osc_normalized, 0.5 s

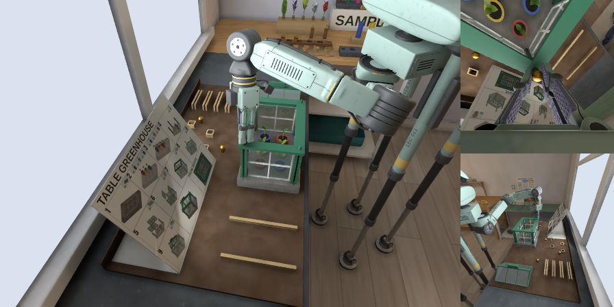R 706 58 215, 8 23 -97, -7 97 23, 19. Base. Camera 939 649 750, -22 -69 -69, -95 33 -2

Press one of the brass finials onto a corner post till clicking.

[-0.002, -0.003, 0.045, 0.000, 0.000, 0.000, 0.99, 0.000, 0.000, 0.000]
